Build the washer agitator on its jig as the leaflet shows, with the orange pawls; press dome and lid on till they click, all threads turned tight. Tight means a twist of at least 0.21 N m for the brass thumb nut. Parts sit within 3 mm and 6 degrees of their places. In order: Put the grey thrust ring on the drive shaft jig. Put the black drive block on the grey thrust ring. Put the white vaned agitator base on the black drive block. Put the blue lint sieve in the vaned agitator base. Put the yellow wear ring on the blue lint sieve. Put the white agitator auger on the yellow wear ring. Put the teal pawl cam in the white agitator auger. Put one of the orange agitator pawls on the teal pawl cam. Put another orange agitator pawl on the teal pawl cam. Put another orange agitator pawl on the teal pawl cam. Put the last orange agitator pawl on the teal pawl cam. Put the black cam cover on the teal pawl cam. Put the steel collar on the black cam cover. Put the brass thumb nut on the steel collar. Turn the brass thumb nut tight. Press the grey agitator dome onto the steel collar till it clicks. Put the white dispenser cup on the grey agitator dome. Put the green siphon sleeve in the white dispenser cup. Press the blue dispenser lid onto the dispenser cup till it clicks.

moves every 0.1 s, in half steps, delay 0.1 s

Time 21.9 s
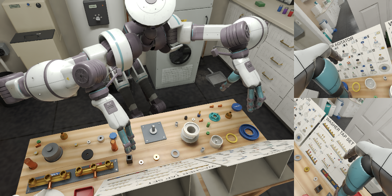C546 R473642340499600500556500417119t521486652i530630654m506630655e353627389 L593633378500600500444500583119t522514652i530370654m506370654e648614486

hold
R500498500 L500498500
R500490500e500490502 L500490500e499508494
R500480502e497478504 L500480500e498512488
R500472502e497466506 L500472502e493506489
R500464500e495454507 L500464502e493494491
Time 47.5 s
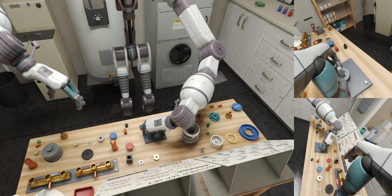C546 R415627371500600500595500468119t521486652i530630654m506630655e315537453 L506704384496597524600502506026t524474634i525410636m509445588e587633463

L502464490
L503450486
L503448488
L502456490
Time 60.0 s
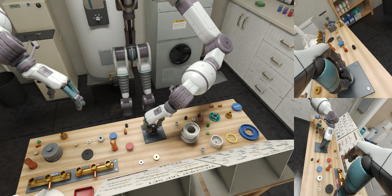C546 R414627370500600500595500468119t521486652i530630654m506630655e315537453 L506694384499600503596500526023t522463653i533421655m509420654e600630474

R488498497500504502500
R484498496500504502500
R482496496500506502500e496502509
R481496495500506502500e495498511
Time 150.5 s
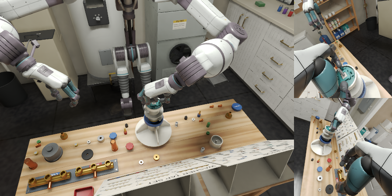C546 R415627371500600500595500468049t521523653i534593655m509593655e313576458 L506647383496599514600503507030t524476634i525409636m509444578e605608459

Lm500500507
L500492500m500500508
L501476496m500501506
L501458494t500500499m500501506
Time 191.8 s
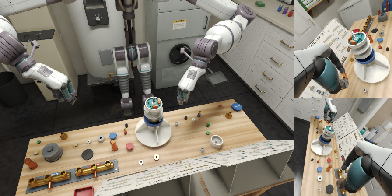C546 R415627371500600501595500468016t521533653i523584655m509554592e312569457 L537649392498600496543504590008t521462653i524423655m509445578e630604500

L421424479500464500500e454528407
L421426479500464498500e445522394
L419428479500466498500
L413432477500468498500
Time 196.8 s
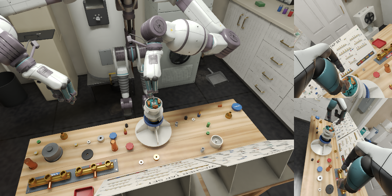C546 R414627371500600501595500468016t521533653i523584655m509554592e312569457 L502628385499600492493508599016t522467653i523417655m509445587e600616460

L597502544502524500500m500500503e600468606
L604524547502528500500m500500502e602466631
L601538543502532500500m500500502
L597546542502534500500m500501502
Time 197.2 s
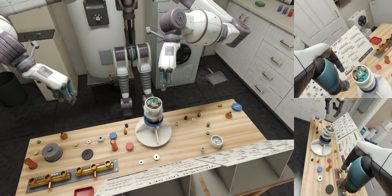C546 R415627371501600500595500468016t521533653i523584655m509554592e312569457 L519626393499600493509508599017t522467653i523416655m509445591e618608478

L595554539502536500500
L594554537501538502500
L594556537501538502500
L592558538501538502500
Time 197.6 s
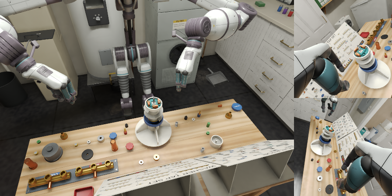C546 R414627371501600500595500468016t521533653i523584655m509554592e312569457 L539636401498600494535506593016t522468653i523416655m509446593e634597507

L590560538501538502500
L588560535500538500500
L587562533500540500500
L587564533502540500500
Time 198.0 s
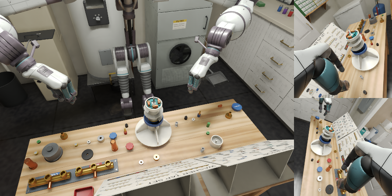C546 R415627371500600500595500468016t521533653i523584655m509554592e312569457 L558648410496600495560506580016t522468653i523416655m509446593e640585526

L587564533502538500500
L589564533502538500500
L586568535502538500500
L586568535502536499500
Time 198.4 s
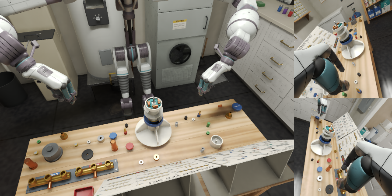C546 R415627371500600500595500468016t521533653i523584655m509554592e312569457 L576661417495600496580506559016t522468653i523416655m509446593e641581533

L584570535500536498500e499510498
L584570535500534498500
L584572535502530499500
L583574532502528499500
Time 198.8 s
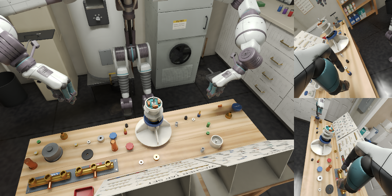C546 R415627371500600501595500468016t521533653i523584655m509554592e312569457 L594676424494600497593506536016t522468653i523416655m509446593e641583533

L571576529503524497500
L558572524501518496500
L538562515501512496500
L517550508
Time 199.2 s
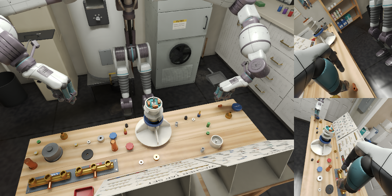C546 R415627371500600500595500468016t521533653i523584655m509554592e312569457 L611693431494600498598506519016t522468653i523416655m509446593e638591531

L504532501
hold
L500504500
hold
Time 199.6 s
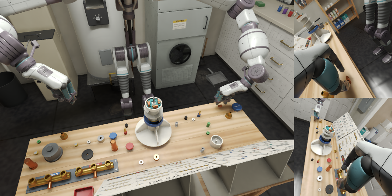C546 R415627371500600501595500468016t521533653i523584655m509554592e312569457 L612698431495600499598505517016t522468653i523416655m509446593e638593529

hold
L502512500
L504522501
L502528500
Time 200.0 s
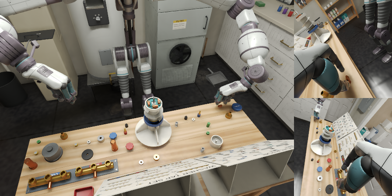C546 R415627371500600500595500468016t521533653i523584655m509554592e312569457 L612699431496600499598504517016t522468653i523416655m509446593e637594529

L500524498e496508489
L500514500
hold
hold
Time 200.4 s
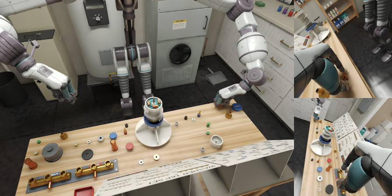C546 R415627371500600500595500468016t521533653i523584655m509554592e312569457 L613704431496600499598504517016t522468653i523416655m509446593e637596528

Lt500498500i500501500
Lt500495500i500504500
hold
Lt499496500i500504500
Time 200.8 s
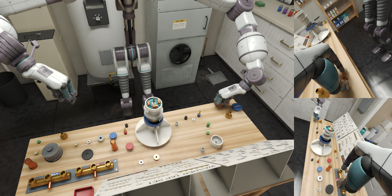C546 R415627371500600501595500468016t521533653i523584655m509554592e312569457 L613704431496600499598504517011t522464653i523419655m509446593e637596528

Lt500496500i501505500
Lt500496500
Lt501496499i501504499m500500499
Lt501491497i501509497m500500496
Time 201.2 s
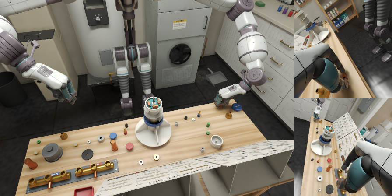C546 R415627371500600501595500468016t521533653i523584655m509554592e312569457 L613704431496600499598504517009t521462654i524421655m509446593e637596528

Lt502486495i502513495
Li502513496m500500496
Lt501486496i502513496m500500496
Lm500500496
